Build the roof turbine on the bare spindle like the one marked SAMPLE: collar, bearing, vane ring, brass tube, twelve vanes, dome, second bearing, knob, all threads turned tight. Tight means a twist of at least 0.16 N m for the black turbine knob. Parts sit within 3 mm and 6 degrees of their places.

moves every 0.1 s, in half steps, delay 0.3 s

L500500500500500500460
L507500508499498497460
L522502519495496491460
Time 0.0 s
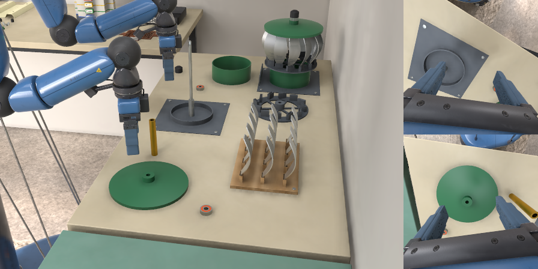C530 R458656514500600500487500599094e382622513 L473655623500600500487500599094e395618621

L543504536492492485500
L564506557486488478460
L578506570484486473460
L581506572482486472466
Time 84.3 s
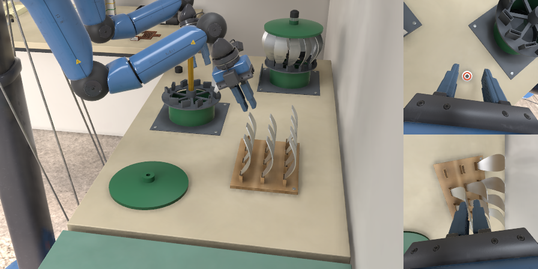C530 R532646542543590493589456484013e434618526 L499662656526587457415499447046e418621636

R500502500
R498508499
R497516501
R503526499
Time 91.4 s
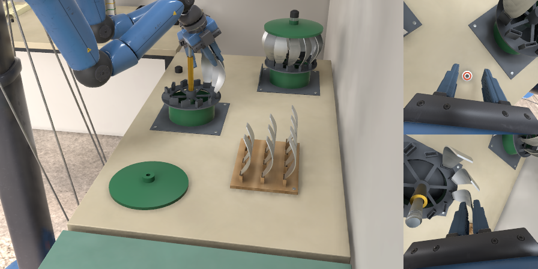C530 R512637603543588520580452537013e432616541 L499662656526587457415499447046e418621636

R577516421498526504500
R581516421499528502500
R581514421499528502500
R577514421499528502500
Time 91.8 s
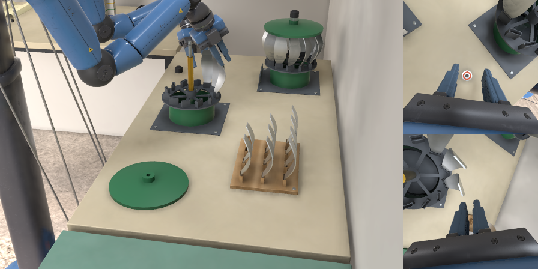C530 R519635592543589516585454528013e436615539 L499662656526586457415500447046e418621636

R577514421499528502500
R577514421498528499500
R579514422498526499500
R575516425498526499500
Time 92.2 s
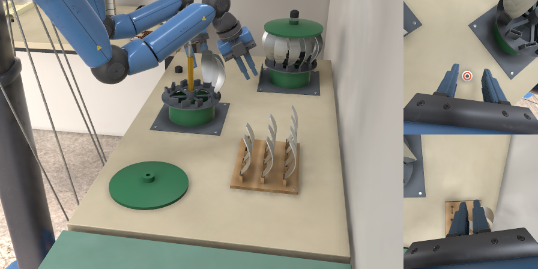C530 R537639575543590506590456509013e445612537 L499662656526587457415499447046e418621636

R562520439499522497500
R543522456499516497500
R522520477
R508514493500502500500
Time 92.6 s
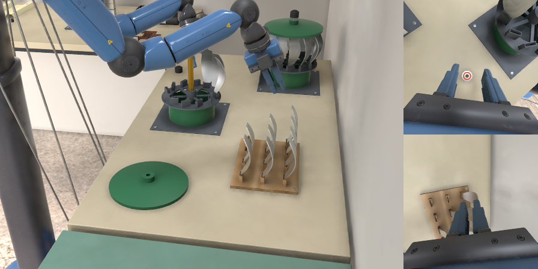C530 R553642560543590497590457493013e456607535 L499662656526587457415500447046e418621636

R500506500
hold
hold
hold
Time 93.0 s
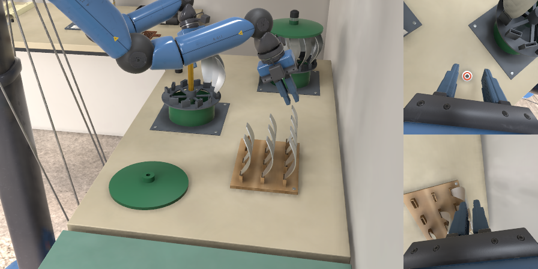C530 R562647552543590493589456484013e460604534 L499662656526587457415499447046e418621636

R498508499
R498518499
R503528499
R507532499
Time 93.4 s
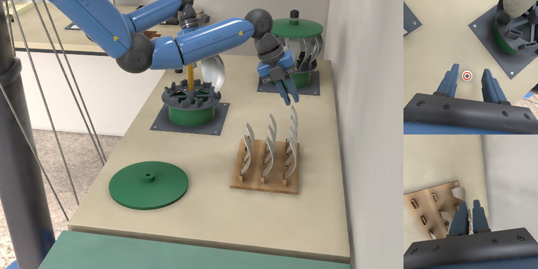C530 R562647552543590493589456484013e460604534 L499662656526587457415499447046e418621636

R507526499
R507516499
R504506500
hold
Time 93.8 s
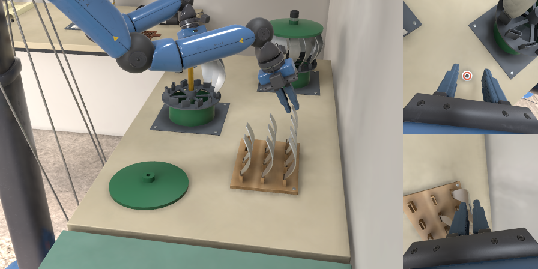C530 R562653552543590493589456484013e460604534 L499662656526587457415500447046e418621636

R498500499
R498500499500502500487
hold
hold
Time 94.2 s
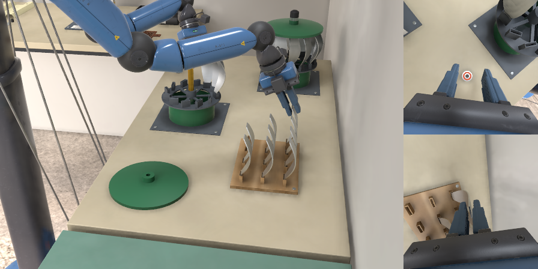C530 R563655552543590493589456484013e461603534 L499662656526587457415499447046e418621636

hold
hold
hold
R500496500
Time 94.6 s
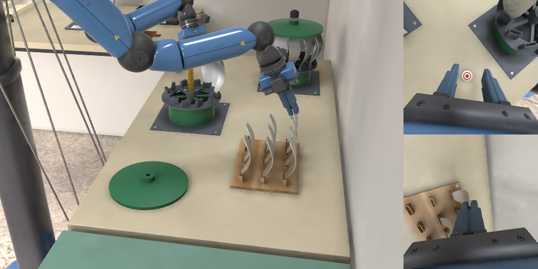C530 R563655552543590492588456484002e461603534 L499662656526587457415499447046e418621636

R500490500500500500500
R500476500
R500464500
R489454510
R466450526500498500500
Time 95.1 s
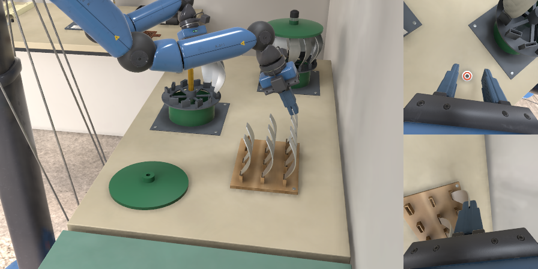C530 R563655552543590492588456484001e461603534 L499662656526587457415499447046e418621636

R442454543499496497500
R425464555499496497500
R416472564498496499500
R414474565498496499500
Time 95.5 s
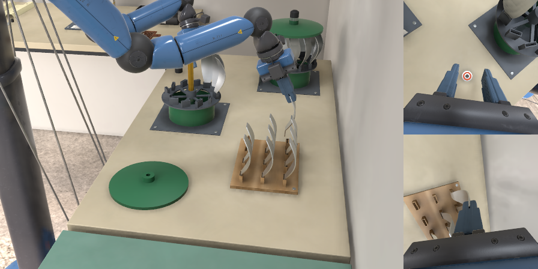C530 R560645555543590493588456484001e459605535 L499662656526587457415499447046e418621636

R414476565501496498500
R416476566501496498500
R416476566500496500500
R414476565500496500500
